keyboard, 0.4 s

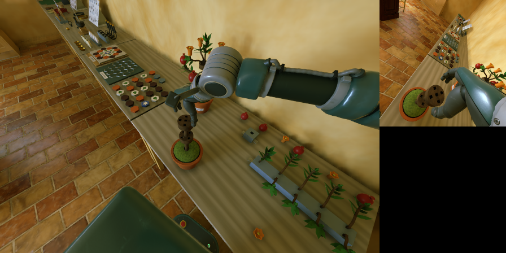R -16 344 312, 0 100 -2, -60 1 80, 74, tips 15 2 124, 24 91 125, 6 91 125, -10 40 66, -21 39 59. Base. Camera 1514, 0 79 61, 100 0 0

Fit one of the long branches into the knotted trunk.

> d69 r11 s15 k1 l1 x29 thumb 0 17 0 index 0 -16 0 middle 0 -16 0
